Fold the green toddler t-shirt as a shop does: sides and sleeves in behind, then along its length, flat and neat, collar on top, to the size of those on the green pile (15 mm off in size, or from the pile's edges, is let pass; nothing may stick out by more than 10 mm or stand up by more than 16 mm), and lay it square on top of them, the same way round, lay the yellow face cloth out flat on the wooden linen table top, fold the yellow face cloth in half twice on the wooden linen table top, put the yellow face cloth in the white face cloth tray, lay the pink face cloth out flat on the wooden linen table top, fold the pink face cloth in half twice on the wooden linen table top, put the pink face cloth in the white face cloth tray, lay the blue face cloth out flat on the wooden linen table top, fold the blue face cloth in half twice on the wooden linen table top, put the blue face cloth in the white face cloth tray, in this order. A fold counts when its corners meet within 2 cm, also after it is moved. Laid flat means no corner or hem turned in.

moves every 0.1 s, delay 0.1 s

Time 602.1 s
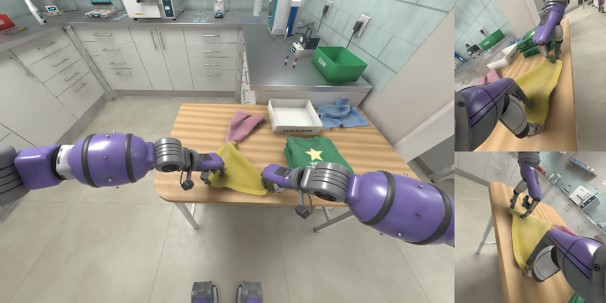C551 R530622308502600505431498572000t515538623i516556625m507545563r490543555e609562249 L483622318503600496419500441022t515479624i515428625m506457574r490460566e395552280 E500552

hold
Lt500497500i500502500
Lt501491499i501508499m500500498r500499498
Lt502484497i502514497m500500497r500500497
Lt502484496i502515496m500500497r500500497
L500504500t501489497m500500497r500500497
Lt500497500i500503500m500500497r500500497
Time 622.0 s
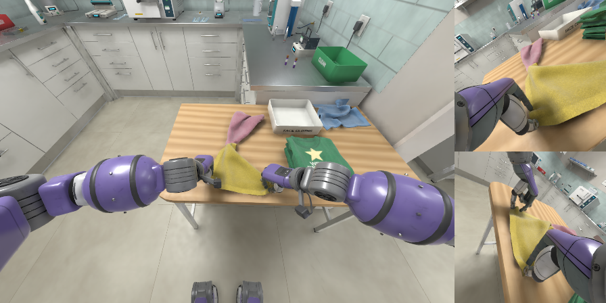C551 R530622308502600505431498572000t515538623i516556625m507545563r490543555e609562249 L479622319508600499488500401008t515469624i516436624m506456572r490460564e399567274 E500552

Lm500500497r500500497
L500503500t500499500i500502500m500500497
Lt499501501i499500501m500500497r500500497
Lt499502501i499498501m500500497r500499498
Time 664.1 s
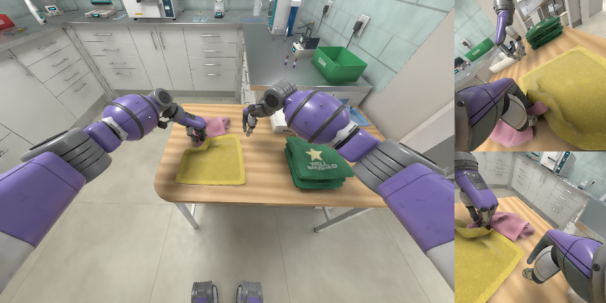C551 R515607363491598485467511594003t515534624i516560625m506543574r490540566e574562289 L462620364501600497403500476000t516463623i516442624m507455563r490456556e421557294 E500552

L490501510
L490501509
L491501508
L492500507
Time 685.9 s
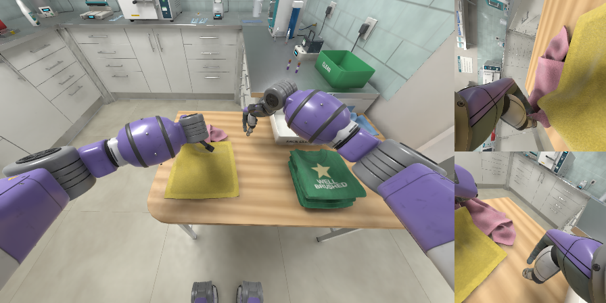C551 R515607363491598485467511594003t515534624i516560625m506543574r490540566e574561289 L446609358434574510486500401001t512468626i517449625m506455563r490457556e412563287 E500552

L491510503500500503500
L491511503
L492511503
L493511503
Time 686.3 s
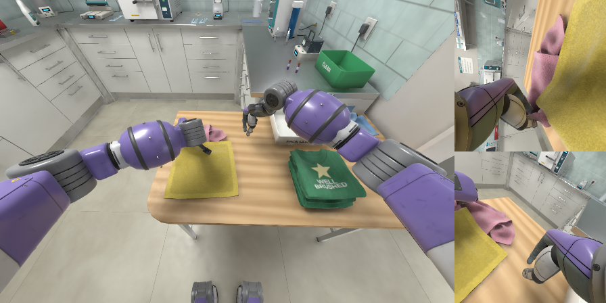C551 R515607363491598485467511594003t515534624i516560625m506543574r490540566e574561289 L442614359431572509486499401001t512468626i517449625m506455563r490457556e412564286 E500552

L495509503e500499500
L495509503
L497505502
hold
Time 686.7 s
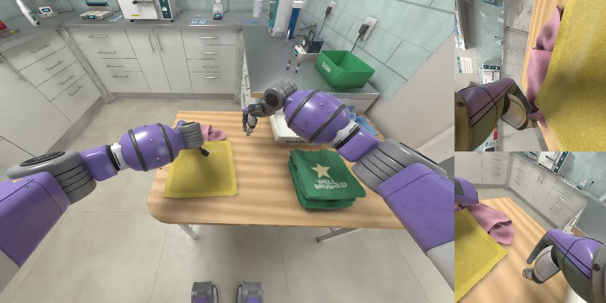C551 R515607363491598485467511594003t515534624i516560625m506543574r490540566e574562289 L440618360431572510486500401001t512468626i517449625m506455563r490457556e412565286 E500552

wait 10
Lt504485496i501509497m500501502r500501502
Lt504491497i500500499m500500506r500502506
Lt503495499i499494500m500501510r500502508
Lt504495499i499493500m500501509r500502507
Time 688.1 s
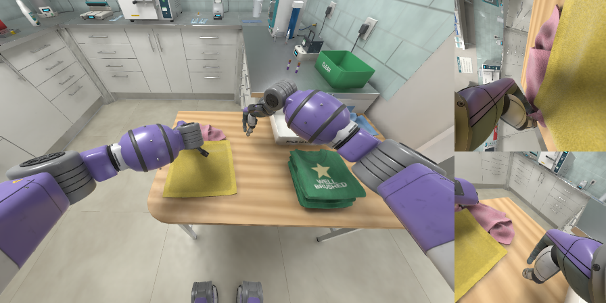C551 R515607363491598485467511594003t515534624i516560625m506543574r490540566e574562289 L440618360431572510486500401001t512468626i517449626m506456565r490458558e412565286 E500552

Lt504494499i499491500
Lt505494498i500494497m500500502r500500502
Lt504495498
Lt503499499i500497498
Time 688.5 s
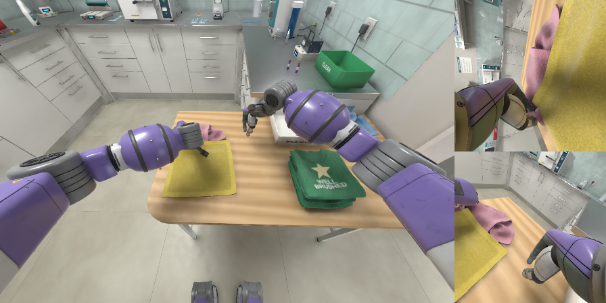C551 R515607363491598485467511594003t515534624i516560625m506543574r490540566e574562289 L440618360431572510486500401001t514465625i516440625m506457574r490460565e412565286 E500552

Lt502501499i499497499
Lt500497499i499498500
Lt499493498i500504500m500500498r500500498
Lt500489497i501508499m500500497r500500497
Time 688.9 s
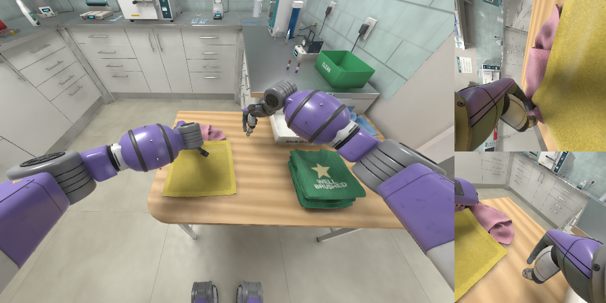C551 R515607363491598485467511594003t515534624i516560625m506543574r490540566e574562289 L440618360431572510486500401003t516464623i516437623m506457574r490460566e412565286 E500552

Li501508499m500500497r500500497
Lm500500498r500500498
Lt500497499i501504499
Lt499505500i500499500m500500502r500500502
Lt499512501i499494501r500500504
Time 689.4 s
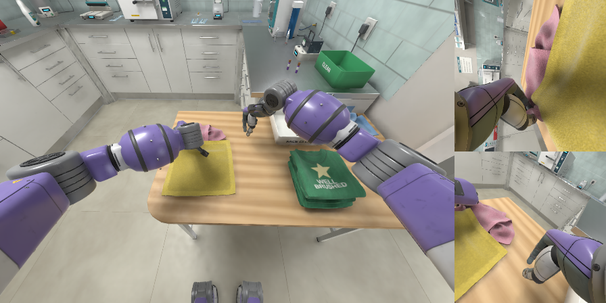C551 R515607363491598485467511594003t515534624i516560625m506543574r490540566e574562289 L440618360431572510486500401000t516461623i516439624m507457571r490460562e412565286 E500552

Lt499512501i499494501
Lt500510501i499495501m500500502
Lt500504500i500498500
Lt500501500
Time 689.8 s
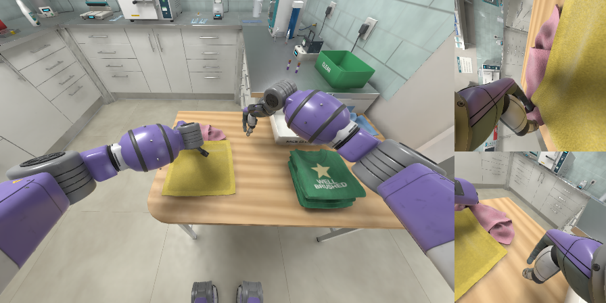C551 R515607363491598485467511594003t515534624i516560625m506543574r490540566e574562289 L440618360431572510486500401015t515474624i515433625m507457574r490460566e412565286 E500552

L501499500i500499500
L504494499
L508489499t500501500i500498500
L509487499
L510486499t500502500i500498500
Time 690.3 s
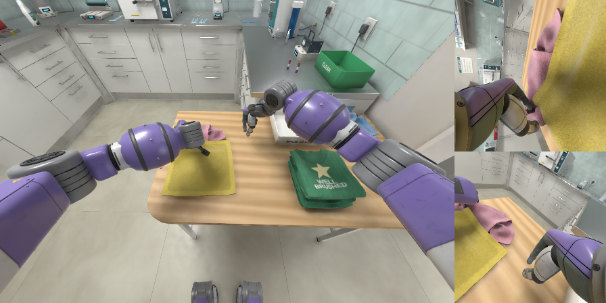C551 R515607363491598485467511594003t515534624i516560625m506543574r490540566e574562289 L441615360431572510486500401016t515474624i515432625m507457574r490460566e412564286 E500552

L510486499
L509487499t500502500i500498500
L509487499
L509487499
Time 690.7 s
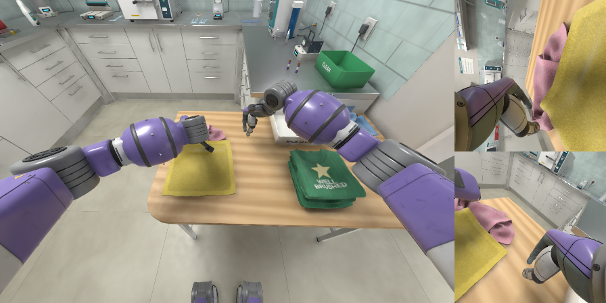C551 R515607363491598485467511594003t515534624i516560625m506543574r490540566e574562289 L446609359431572510486500401019t515477624i515429625m507457574r490460566e414563288 E500552

L506491499
hold
hold
hold
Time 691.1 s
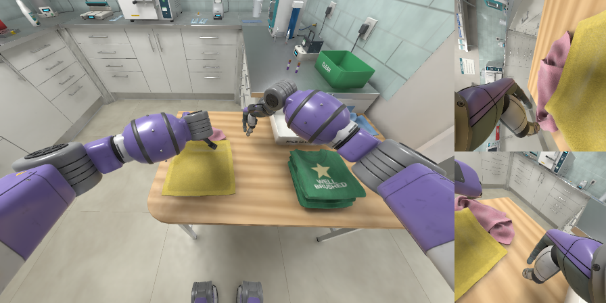C551 R515607363491598485467511594003t515534624i516560625m506543574r490540566e574562289 L448606359431572510486500401020t515477624i515429625m507457574r490460566e415562289 E500552

R499500493500501500500t500498500i500502500 L500499496500499496500t500501500
R497500485501502500500t500497500i499503500 L500496491500498493500t500502500i499499500
R496500478501503500500t500496500i499504500 L499494486499498490500
R495500475502504500500 L499494483499497489500t501502500i500498500
R494500472502505500500t500495500i500505500 L498495480499497487500t500502500e480498489
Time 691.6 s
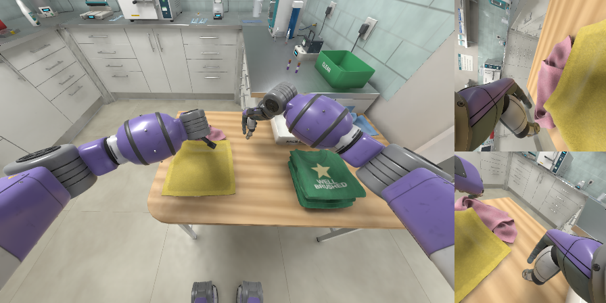C551 R514607358490599486469510595007t515531624i515563625m506543574r490540566e577563286 L448605356437577508488500401021t515479624i515428625m507457574r490460566e412562287 E500552

R494501469501505500500t500497500i500503500 L497496478499497485500t500502500i500498500
R493501466501505500500t500494500i500506500 L496496475498496484500t500502500i500498500
R493501465502505500500t500498500i500503500 L496497472498496484500t500503500i500497500
R492500465502505500500t500493500i500507500 L494498469498496484500t500502500i500498500
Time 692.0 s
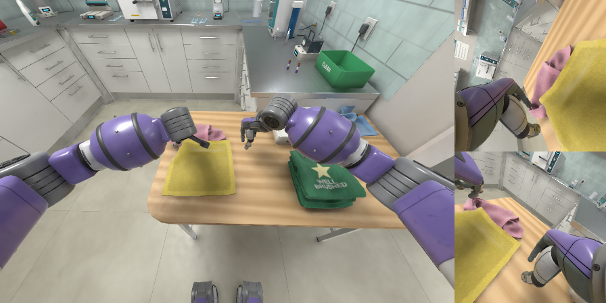C551 R511607345489599490476508597014t515526624i515567625m506543574r490540566e582567281 L447604347454589504492501400025t515481624i515426625m507457574r490460566e403562281 E500552

R492501465502505500500t500497500i500502500 L493499468499496483500
R491502465502504500500t500495500i499505500e504507490 L491501466499496483500
R491503466501504499500i499502500 L491504466499497483500
R490504468501504499500t500497500i500503500 L490508464500497483500
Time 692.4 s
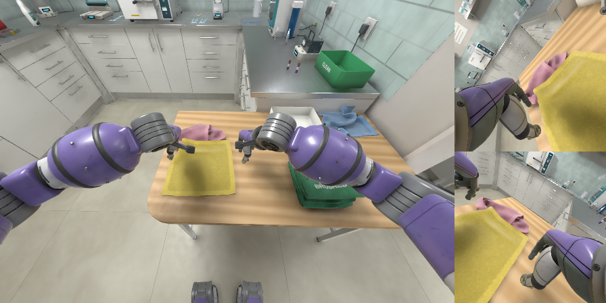C551 R507608330489599495484504599023t515520624i515573625m506543574r490540566e584571275 L445604332479598501498501400027t515482624i515424625m507457574r490460566e388562266 E500552

R488507470502504500500t500498500i500502500 L491512464500497484500e470486461
R488507473502503500500 L491513466500498486500
R489507475502503500500t500499500i500501500 L492514467499498487500
R490506480501502499500 L493513472499498489500
